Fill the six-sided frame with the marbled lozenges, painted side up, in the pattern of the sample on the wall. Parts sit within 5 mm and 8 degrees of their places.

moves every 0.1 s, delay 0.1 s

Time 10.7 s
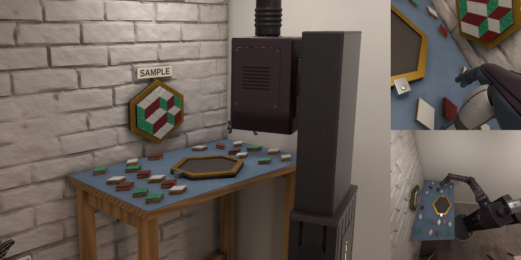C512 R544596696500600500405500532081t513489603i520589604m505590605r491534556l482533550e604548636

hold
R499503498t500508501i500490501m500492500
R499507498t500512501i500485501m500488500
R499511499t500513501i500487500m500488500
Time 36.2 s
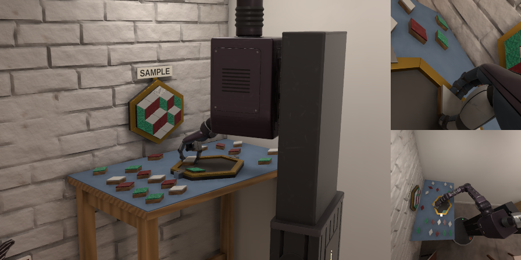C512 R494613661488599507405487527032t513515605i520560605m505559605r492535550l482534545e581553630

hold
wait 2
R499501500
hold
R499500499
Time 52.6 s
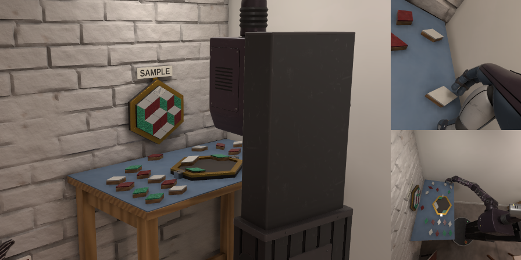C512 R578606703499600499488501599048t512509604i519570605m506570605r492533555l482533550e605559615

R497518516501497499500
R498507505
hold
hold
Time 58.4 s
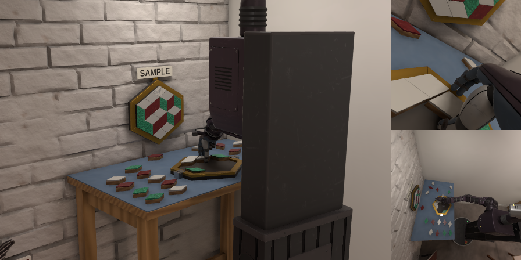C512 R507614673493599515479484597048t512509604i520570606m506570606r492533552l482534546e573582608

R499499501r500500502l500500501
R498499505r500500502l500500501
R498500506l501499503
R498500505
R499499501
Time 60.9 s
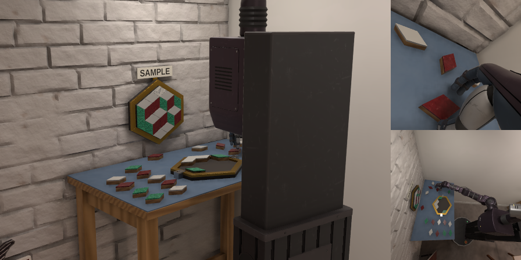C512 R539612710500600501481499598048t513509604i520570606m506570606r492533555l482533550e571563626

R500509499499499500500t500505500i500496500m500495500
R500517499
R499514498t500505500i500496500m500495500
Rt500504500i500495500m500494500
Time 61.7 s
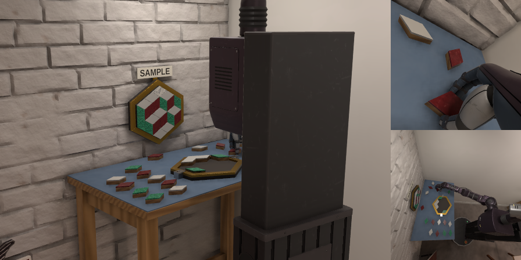C512 R539617710500600500480500598033t513515605i520561606m506561606r492533555l482533550e569563626

R500488499501497501500t500507499i500497499m499497499r500501499l500500499
R500478498502493501500t501509499i500499500r500500498l500500498
R497471493502488502500r500500497
R493470486502484502500t501507499i499497500m500496499l501500498e526498497
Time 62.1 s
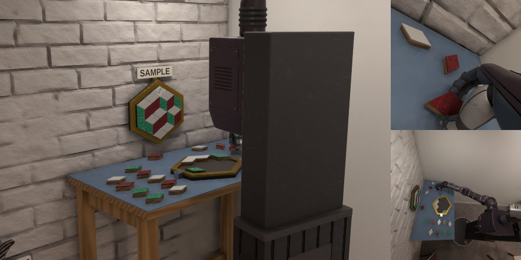C512 R539612710499600501474499597032t513515604i520561605m505560605r492534554l482533549e572563625

R489480479503482503500t500506499i499496499r500500498l501500498e526502494
R486493474503482503500r500501498
R485499472503482503500
R484499472503483503500i500497500l500501499
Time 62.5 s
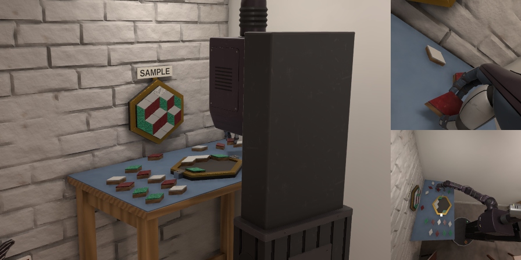C512 R534605701495600505451493587032t513515604i520560605m505560605r492534551l483533547e582564623

R485499472502483503500
R485499472502482503500
R485500472503482503500r499501499l500500499
R485500473503483503500
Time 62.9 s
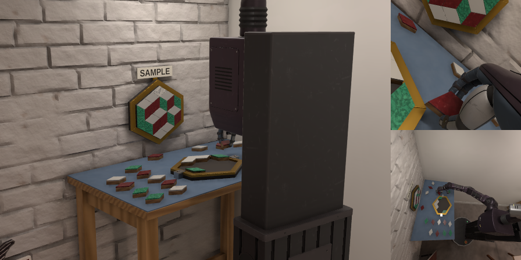C512 R528605690490599507431488572032t513515604i520560606m505560605r492534550l482534546e588567619

R484500472503483503500
R484499472502482503500
R485499473503482503500
R486500474503483503500
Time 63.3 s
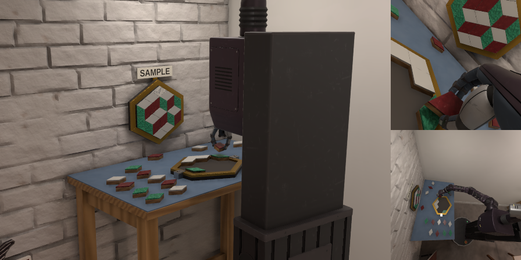C512 R521605679484598507416482551032t513515604i520560606m505560605r491535550l482534545e592568616

R487503478503483502500
R490506482502483502500
R494505490501489502500
hold
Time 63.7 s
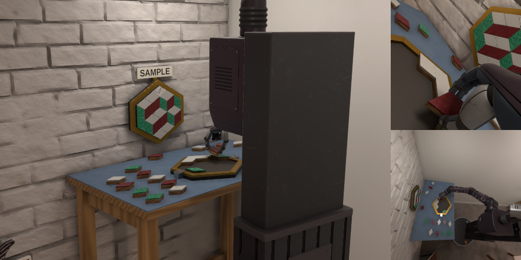C512 R517607671479597507407478530032t513515604i520560606m505560605r491535550l482534545e593569614

hold
hold
R500510498500499501500
R500519498500498503500
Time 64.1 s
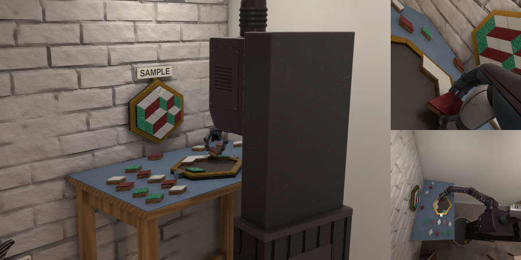C512 R516607671478597507407477528032t513515604i520560606m505560605r491535550l482534545e592570614

R500517498
R500509499
R500503499
hold
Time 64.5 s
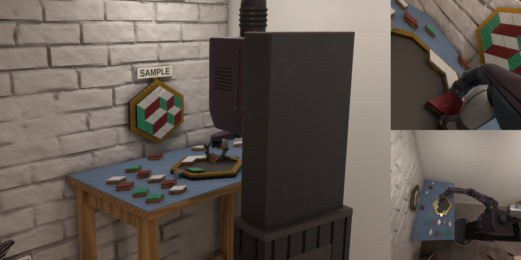C512 R517613670475597506407474527032t513515604i520560606m505560605r491535550l482534545e591572613

hold
Rt500503500i500499500m500498500
Rt501500500i500499500m500499500
Rt500498500i500502500m500502500
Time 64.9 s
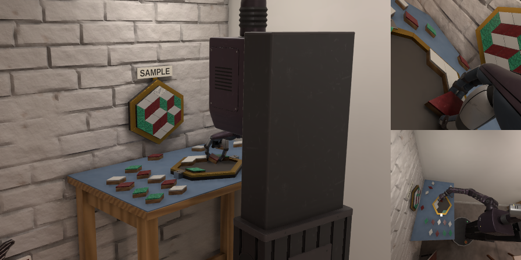C512 R517613670475597506407474527033t513515605i520560606m505560606r491535550l482534545e591572613

Rt500496500i500504500m500504500
Rt500492500i500511500m500510500r500500501l500500501
Rt500494500i500512499r500500502l500500502
Rt500498500i500513499l500500502
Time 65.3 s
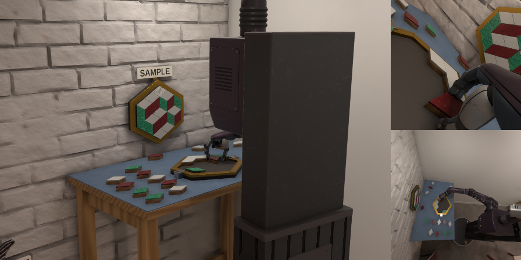C512 R517613670475597506407475527042t513509605i520563606m505565605r491535550l482534546e591572612

Ri500506499m500505500r500500502l500500502
R497500500i500499500m500501500
R494500501m500499500r500500502l500500501
R492499503i500497501l500500501
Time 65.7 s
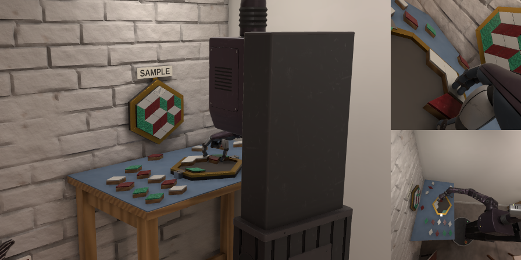C512 R516613671475597506407474527050t513509605i520572605m505571606r491535552l482534548e591572613

R493499505i500498500r500500502
R497499504
R503498500l501500501
R504490498500502500500r500499501
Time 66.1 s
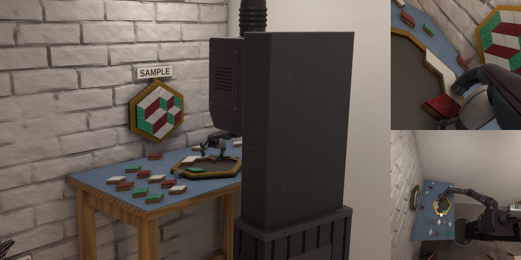C512 R514613672475597506407475527048t513509605i520569605m505569606r491535554l481534549e588572614

R503477498499505499500
R507474500499509498500l500499501
R517484503498513497500
R531495505497516496500
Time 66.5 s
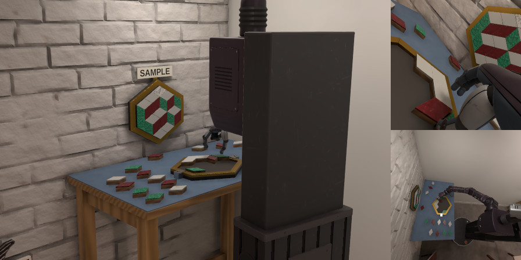C512 R517605672478597507410477535048t513509605i520569605m505569606r491534555l482533550e592570614

R544499508497517496500
R552499510497517496500
R554499511497517496500
R554499510497517496500
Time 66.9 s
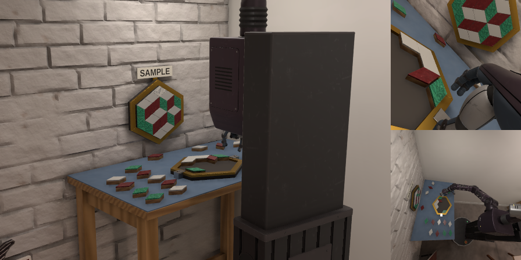C512 R536605676485599507420484557048t513509605i520569605m505569606r491534555l482533550e603565611

R554500510496517496500
R554500511496517496500
R553500511497517496500
R554499511497517495500
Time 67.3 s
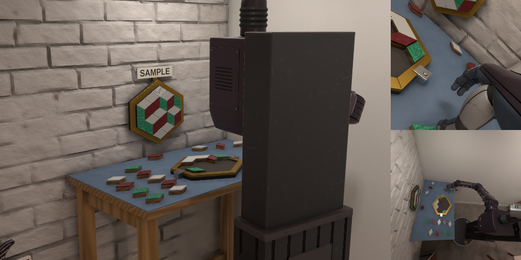C512 R559605681491600505436491576048t513509605i520569605m505569606r491534555l482533550e614558607

R554499510497516495500
R548507509497516496500
R538520508497517496500
R524523505497514496500
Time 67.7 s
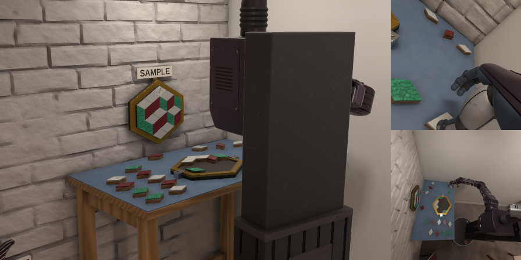C512 R580607685497600502455497589048t513509605i520569605m505569606r491534555l482533550e620551605

R510513502
hold
R499500499
hold
R499501499t500505500i500495500m500495500
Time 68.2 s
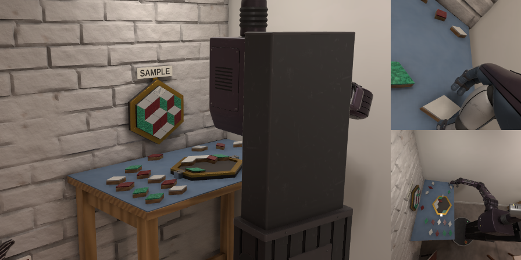C512 R585612686500600500463501593048t513509605i520569605m505569606r491534555l482533550e619554605

R500509500501498500500
R501516500501497500500t500505500i500495500m500495500
R500513499t500504500i500495500m500494500
R499505499t500504500i500496500m500494500
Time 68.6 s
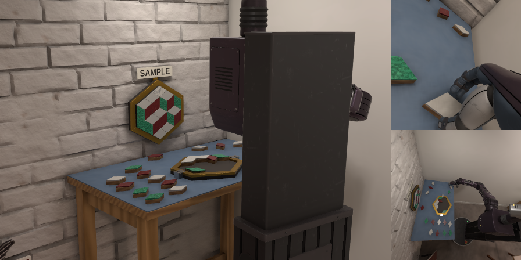C512 R586616686500600500461500592039t513513605i520565605m505565606r491534555l482533550e618556605

Rt500504500i500495500m500494500
Rt499499500i500496500m500499499
Rt500501500i500501500m500498499
R500498499t500507499i500499500m500496499r500500499l501500499
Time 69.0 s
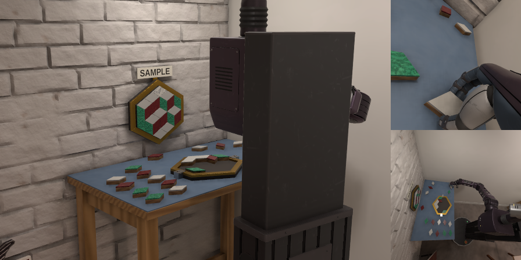C512 R585617686500600500461500592033t513514605i520560605m505560606r491534555l482533550e617556604

R500489499501500500500t501509499r500500497l501500498
R498478499502501501500i500497500
R488471496503502501500t500507499l500500498
R477471491504503501500m500495499r500500498l500500498
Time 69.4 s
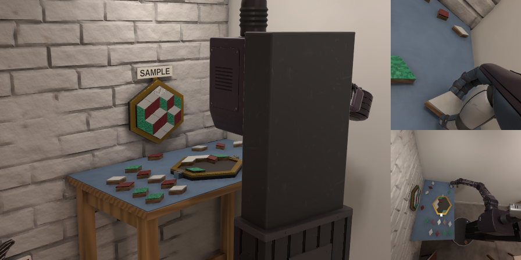C512 R585613686500600502461498592032t513516605i520561606m505560606r491534553l482533549e619554604

R465481487504503501500r500500498
R456493485504503501500i499497499l501501498
R451499484504503502500
R450500484504503502500r500501499l500501499
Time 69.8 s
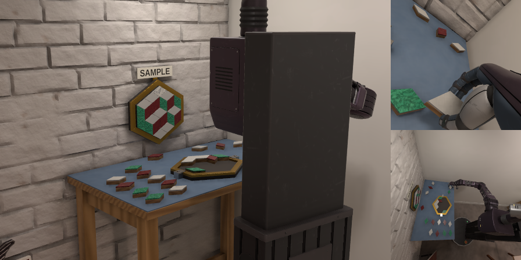C512 R573605682499600507465493594032t513516605i520560606m505560606r492534551l482533546e620554603

R451500484504503502500
R451500484504503502500
R452500483504503501500
R451500483504503501500
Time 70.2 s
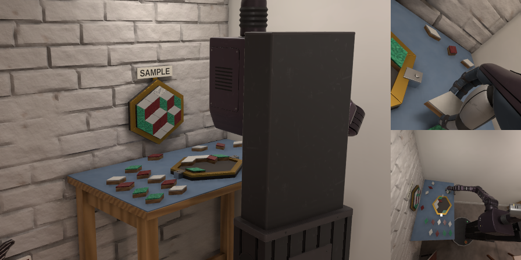C512 R552605676496599513470486594032t513515605i520560605m505560606r492535550l482534546e611567602

R451500484504503501500
R453500484504503502500
R460503486504503502500
R469506489504503501500
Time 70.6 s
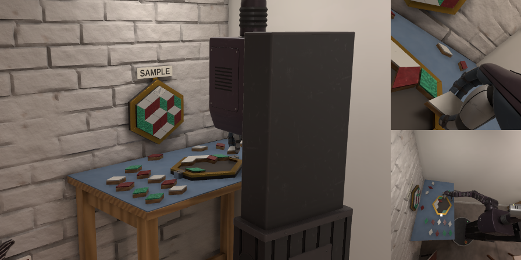C512 R533605670496598519475480595032t513515605i520560605m505560606r492535550l482534546e596579602

R484505494
R494502497
hold
hold
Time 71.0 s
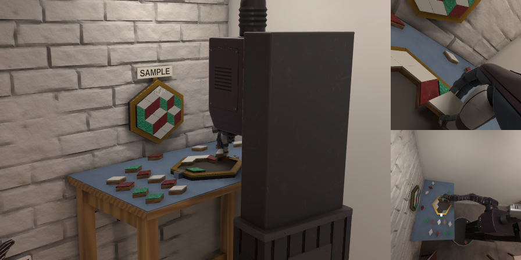C512 R524607667495597523478477595032t513515605i520560605m505560606r492535550l482534546e589583600

hold
R500510499501500499500
R499519499502499499500e502502495
R498517499502499499500
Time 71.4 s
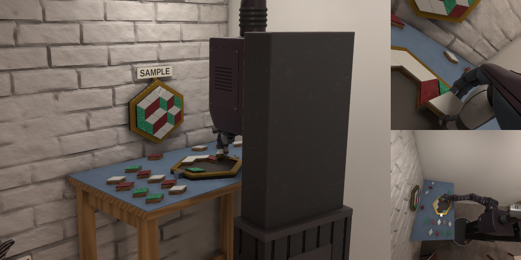C512 R524608667496597523478476595032t513515605i520560605m505560606r492535550l482534546e589584600

R498509500
hold
hold
hold
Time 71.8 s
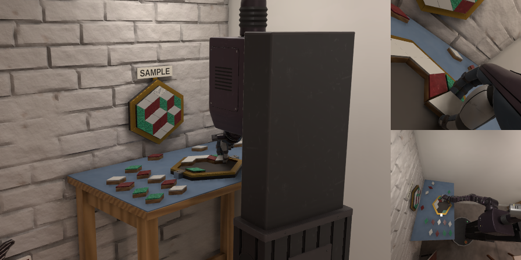C512 R524613667496597525477475594032t513515605i519560605m505560606r492535550l482534546e589584598

hold
hold
R499501500
hold
hold
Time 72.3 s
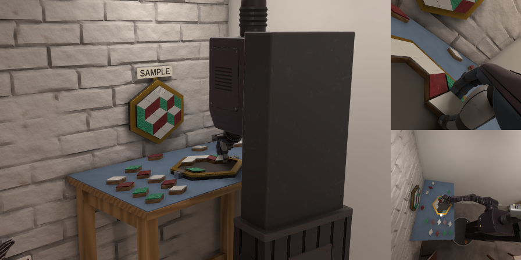C512 R524613667496597525477475594032t513515605i519560605m505560606r492535550l482534546e589584598

Rt500505499i500499500m500497499
Rt500502500m500499500
Rt500499500i500501500m500501500
Rt500497500i500504500m500503500
Rt500495500i500506500m500506500
Rt500493499i500510500m500512499r500500502l500500501
Rt500496500i500509500m500513500r500499503
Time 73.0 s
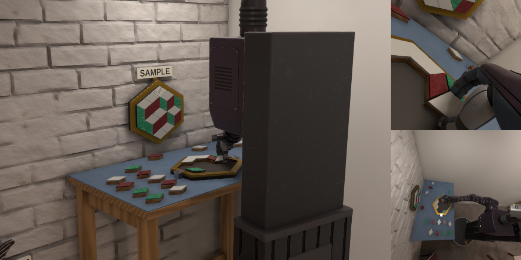C512 R524613667496597525477475594037t513512605i519563605m505561605r492535550l482534546e589584598

Rt500499500i500504500m500514500l500500501
Rr500499502l500500501
Ri500499500m501513501r500500502l500500501
Rm501513501l500500501
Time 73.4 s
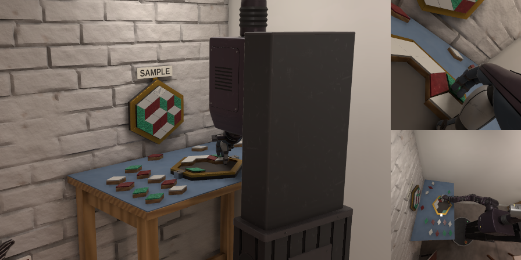C512 R524613667496597525477475594047t513508605i519571605m505565604r492533553l482534547e589584598

R498500506m501514502r500500502l501499503
R497500509m501515502r500500501
R497501510l500500501
R498501508m501520503l500500501
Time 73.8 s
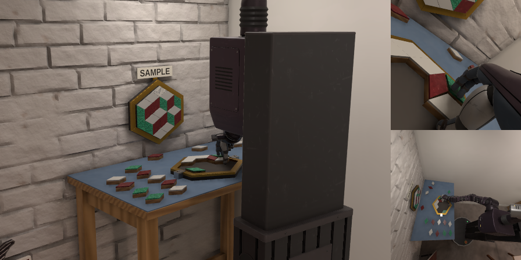C512 R524613668496597525477475594045t513509605i519570605m505563603r492533555l482533549e588584599

R499500504m501523503
R500497501m501526503
R499486498499500500500m500504500
R501473497498501500500m499490500
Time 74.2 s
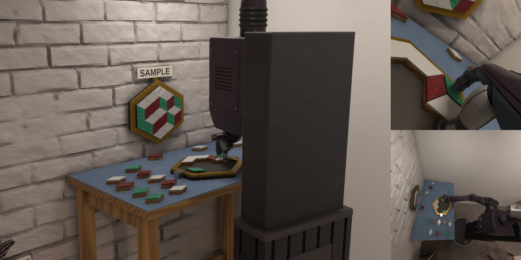C512 R524613669496597525477475594055t513509605i519570605m506582606r492533555l482533550e588584599

R510477500496502499500m499487500
R521491504494503499500m500491500
R533499507493503500500
R543500508493503499500
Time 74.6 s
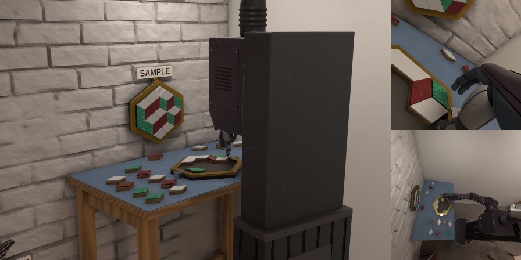C512 R528605669497598520479480596049t513509605i519570605m505571606r492533555l482533550e590581602

R547499508494503499500
R547499508494503499500
R546499509494503499500e531477499
R545501509494503499500
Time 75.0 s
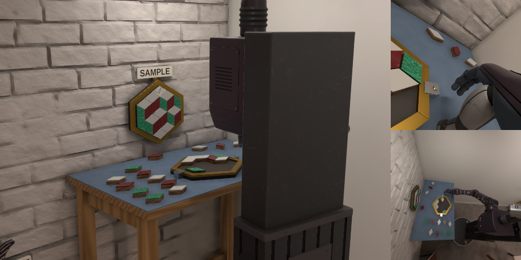C512 R547605672499599510483490598049t513509605i519570605m506570606r492533555l482533550e603574602

R539513507493504499500
R529524505494503499500
R515519503496502500500
hold
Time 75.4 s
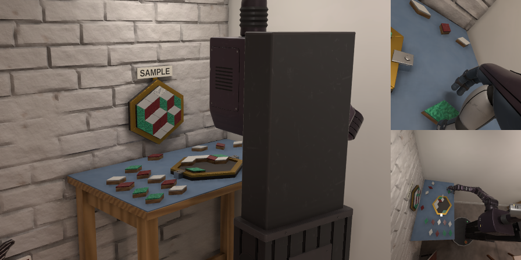C512 R563610675500600501487499599049t513509605i519570605m506570606r492533555l482533550e611568601

hold
R499499499
hold
R500505499501500499500t500504500i500495500m500495500
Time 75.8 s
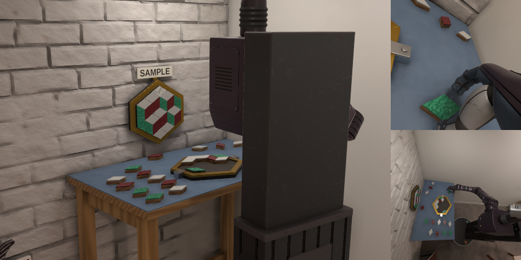C512 R564612676500600500488500599049t513509605i519570605m506570606r492533555l482533550e611568600

R500513499
R499515499t500504500i500495500m500494500
Rt500504500i500495500m500494500
R499502500t500504500i500495500m500494500
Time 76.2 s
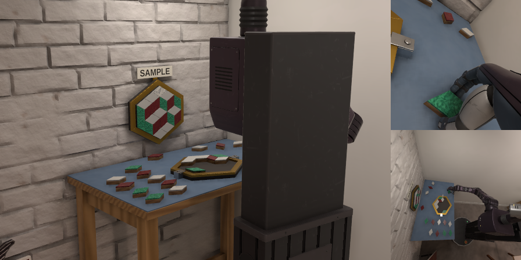C512 R564617676500600500488500599039t513513605i519565605m506564606r492533555l482533550e610570599

Rt500504500i500496500m500494500
Rt500501500i500496500m500497499
Rt500499500i500496500m500500499
R499494499500498500500t500502500i500501500m500498499
R500484499500494500500t500508499i500499500m500496499r500500499l500500499
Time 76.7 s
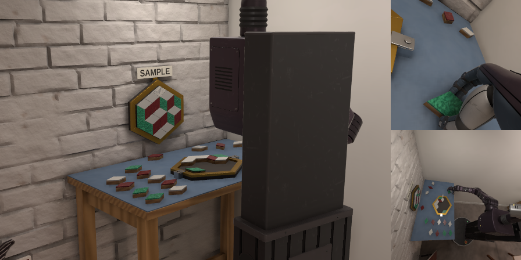C512 R564617676500600501488500599034t513513605i520560605m506560605r492533555l482533550e610571599

R498474498501489501500t500509499r500500497l500500498
R494470495501485502500i500497500m500496499
R489475492501482502500m499495499l501500498
R484487489501480502500i500497499r500500498l501500498
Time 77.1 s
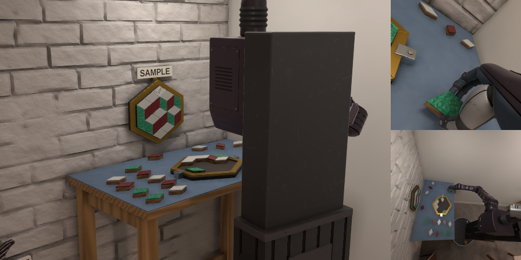C512 R563608675499600501474498597032t513515605i520560605m506560605r492533553l482533549e614564601

R481496487501480503500
R481500487501480503500
R481499487501480503500r500501498l500500498
R481500487500480503500
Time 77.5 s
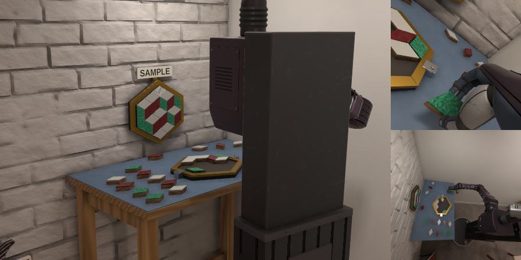C512 R557605670495600502448496586032t513515605i520560605m505559605r492533551l483533547e617560601

R481499487500481503500
R481500487501481502500
R481500486501481502500
R481499487501480503500
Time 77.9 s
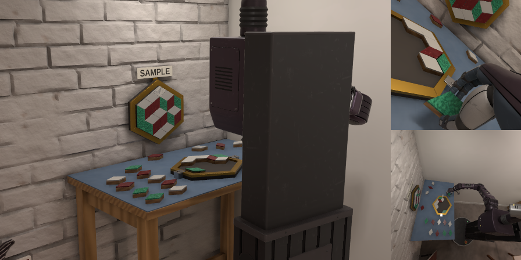C512 R549605665491600501427493568032t513515605i520560605m505559605r492534550l482533545e618557603

R481500487501480503500
R481500487501480503500
R481500487501480502500
R482499487501481502500
